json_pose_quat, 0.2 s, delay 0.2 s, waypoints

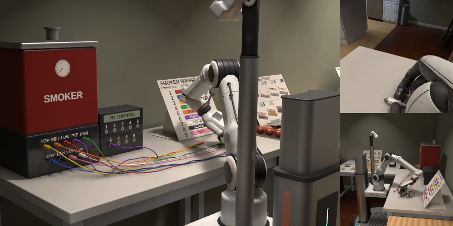R 443 -416 -2, -1 -46 -89, -100 0 1, 0, tips 24 51 154, 26 79 156, 9 63 90, -14 60 81, -31 59 73. Base. Camera -844 1197 522, 71 -68 -18, -69 -72 0
{"arm": {"position": [0.443, -0.416, -0.002], "rotation": [0.169, 0.687, -0.687, 0.164], "gripper": 0.000, "thumb": [0.024, 0.051, 0.154], "index": [0.026, 0.079, 0.156], "middle": [0.009, 0.063, 0.090], "ring": [-0.014, 0.060, 0.081], "little": [-0.031, 0.059, 0.073]}, "base": [0.000, 0.000, 0.000]}

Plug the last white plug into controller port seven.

{"arm": {"position": [0.443, -0.415, 0.000], "rotation": [0.168, 0.690, -0.684, 0.165], "thumb": [0.025, 0.055, 0.153], "index": [0.026, 0.075, 0.155], "middle": [0.009, 0.064, 0.090], "ring": [-0.015, 0.060, 0.080], "little": [-0.030, 0.059, 0.074]}}
